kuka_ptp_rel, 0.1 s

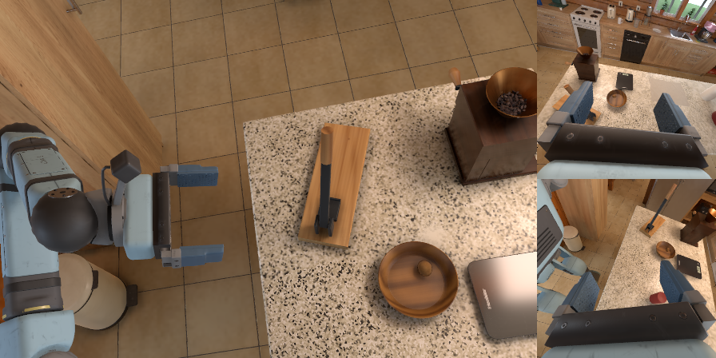R joints 64 22 -27 117 -76 85 -35, 448 -67 434, -14 87 -47, 87 33 36, 94. L joints 29 100 23 130 82 -68 -133, 411 438 582, 96 -1 -29, -1 -100 1, 94. Torso joints 383. Camera 543 199 1149, -8 43 -90, 98 -12 -15

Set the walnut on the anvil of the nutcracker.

; hold
